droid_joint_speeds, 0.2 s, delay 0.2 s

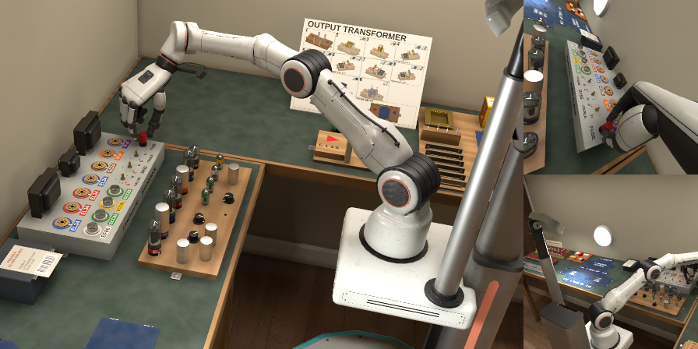R joints 28 58 45 16 86 -114, 782 -220 94, 3 4 -100, 65 76 5, 8, tips 21 45 176, 22 87 178, 9 62 105, -14 57 94, -30 55 84. Torso joints 515. Base. Camera 232 1339 1152, 10 -81 -58, -98 -19 9

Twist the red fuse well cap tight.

[-0.07, -0.57, 1.00, 0.47, -1.26, 1.00, 1.00, 0.004, 0.016, -0.003, 0.004, -0.030, -0.008, 0.000, 0.000, -0.008, 0.000, 0.000, -0.008, -0.001, 0.000, -0.005, 0.000, 0.000, 0.000, 0.00]
